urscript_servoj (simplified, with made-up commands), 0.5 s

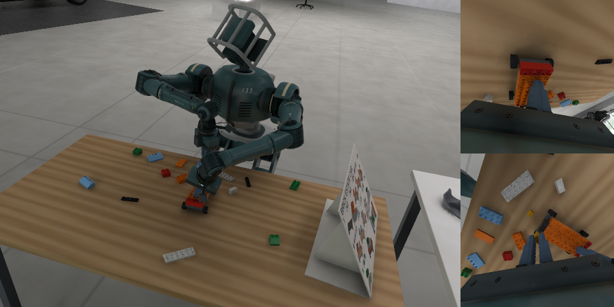R joints 104 11 -97 96 104 -84 -63, 398 26 125, -1 -1 -100, 55 83 -1, 8. L joints 94 21 -105 62 -51 79 45, 531 65 72, -27 -40 -87, 25 -91 34, 0. Torso joints 231. Base. Camera 1407 548 828, -80 -33 -50, -42 90 7
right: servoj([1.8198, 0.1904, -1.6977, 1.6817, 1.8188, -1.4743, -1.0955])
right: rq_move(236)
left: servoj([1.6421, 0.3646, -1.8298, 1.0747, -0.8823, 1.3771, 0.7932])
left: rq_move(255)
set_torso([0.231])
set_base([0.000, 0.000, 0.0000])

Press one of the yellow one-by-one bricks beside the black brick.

right: servoj([1.7725, 0.0809, -1.7383, 1.5942, 1.7791, -1.4129, -1.0823])
right: rq_move(254)
left: servoj([1.6416, 0.3608, -1.8347, 1.0733, -0.8851, 1.3804, 0.7979])
left: rq_move(254)
